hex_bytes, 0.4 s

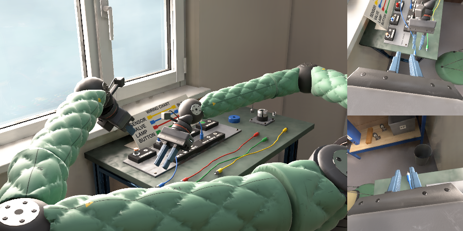R -49 580 1090, -49 65 -59, -77 0 64, 24. L -144 431 1034, 32 71 62, 76 21 -62, 24. Camera 666, -1 35 94, 100 2 0

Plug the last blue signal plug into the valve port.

77C7FD8D882F80B7E6C7F7FF8018058478FA4EBC8F
